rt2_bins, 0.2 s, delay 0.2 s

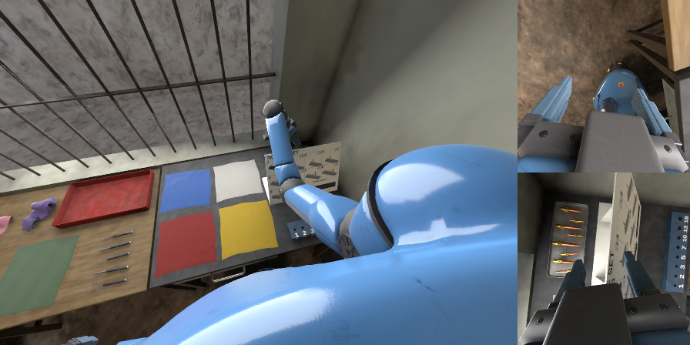R 583 -439 1163, -8 -52 -85, -99 -7 13, 61. L 179 550 973, 0 0 -100, 71 -71 0, 94. Base. Head -25 54. Camera 96 -30 1750, 53 -24 -81, -41 -91 0

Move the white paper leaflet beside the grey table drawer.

0 134 118 124 128 138 110 90 128 128 128 128 128 128 0 128 128 128 128 128
